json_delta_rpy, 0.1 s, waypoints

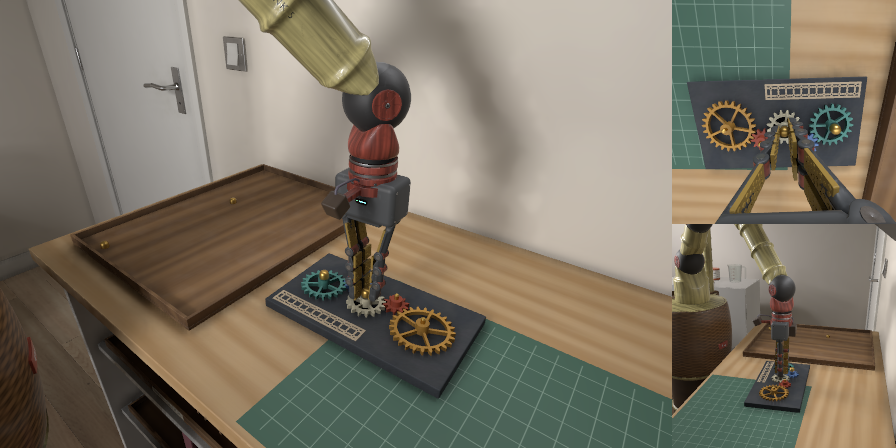R 649 -250 895, 0 0 -100, -33 94 0, 13. Camera 316 -639 1277, 51 72 -48, 82 -57 0

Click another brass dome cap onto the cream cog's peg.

{"arm": {"position": {"x": -0.5, "y": 0.7, "z": 3.0}, "rotation": {"roll": 0.2, "pitch": 0.6, "yaw": -0.5}, "grip": 0.24}}
